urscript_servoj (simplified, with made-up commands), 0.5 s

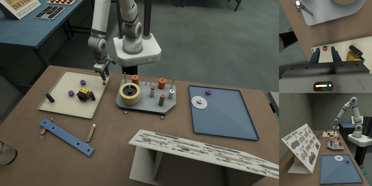R joints 40 14 133 1 33 -100, 342 -231 96, 1 1 -100, 86 -52 0, 37. Torso joints 585. Base. Camera 980 -186 721, -59 16 -79, 24 97 2
servoj([0.6939, 0.2405, 2.3271, 0.0230, 0.5742, -1.7395])
rq_move(168)
set_torso([0.585])
set_base([0.000, 0.000, 0.0000])

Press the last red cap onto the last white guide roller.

servoj([0.7720, 0.3457, 2.3513, 0.0070, 0.4404, -1.8891])
